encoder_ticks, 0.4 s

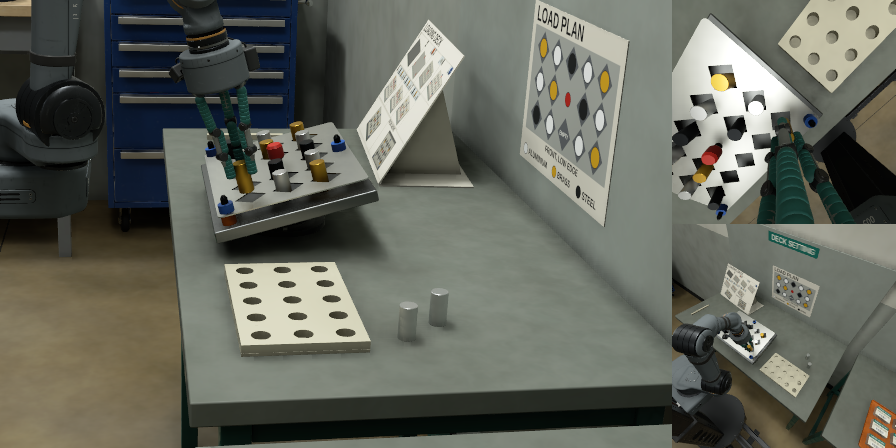R joints 65 -89 -5 133 -21 45 26, 401 -58 962, 26 0 -97, -12 -99 -3, 25. Torso joints 696. Base. Camera 224 -1792 1483, 18 93 -33, 98 -18 5
2793,1038,1993,3558,1804,2560,2339,25,696,0,0,2048

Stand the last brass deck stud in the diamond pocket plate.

2790,1037,2026,3588,1806,2487,2384,14,696,0,0,2048
